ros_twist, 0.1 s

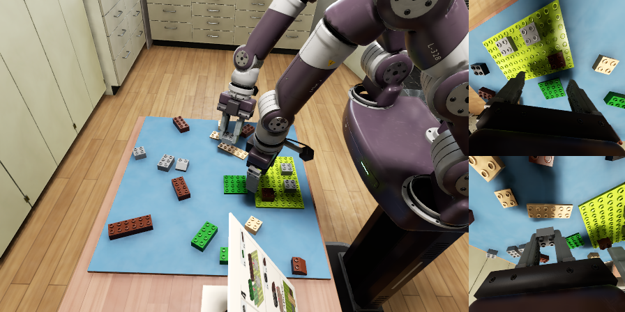R 472 -105 959, 17 29 -94, -93 37 -6, 31. L 389 39 960, -1 -17 -99, 51 84 -15, 84. Base. Camera 495 541 1495, -5 -72 -69, -100 0 7

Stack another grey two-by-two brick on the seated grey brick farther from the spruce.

right_twist: {linear: {x: -0.248, y: 0.102, z: 0.003}, angular: {x: 0.03, y: -0.01, z: 0.62}}
right_gripper: {position: 0.021}
left_twist: {linear: {x: 0.108, y: 0.016, z: 0.003}, angular: {x: 0.47, y: 0.02, z: 1.10}}
left_gripper: {position: 0.084}
cmd_vel: {linear: {x: 0.000, y: 0.000}, angular: {z: 0.00}}
